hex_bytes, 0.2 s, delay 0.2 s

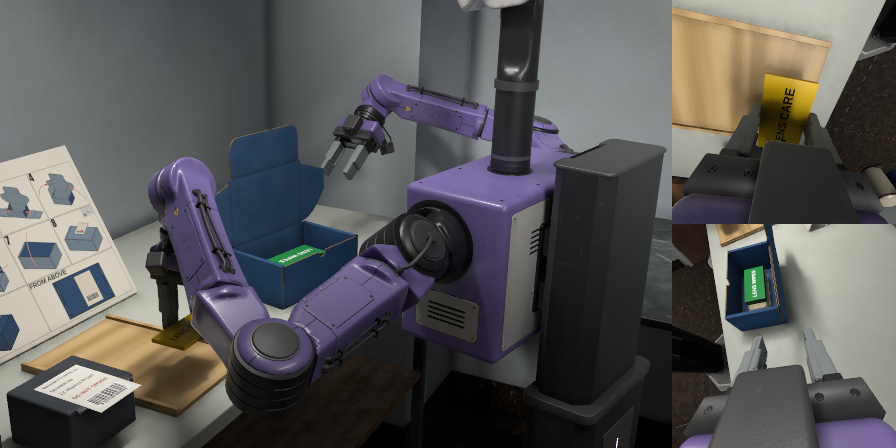R 9 468 1709, -47 64 -61, -78 2 63, 50. L -213 549 1130, 0 100 0, 90 0 -44, 57. Base. Camera 1475, 0 33 95, 100 -1 0

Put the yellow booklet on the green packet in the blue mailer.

80080080080080080078CA5A7B47F97F57FD863800800800800
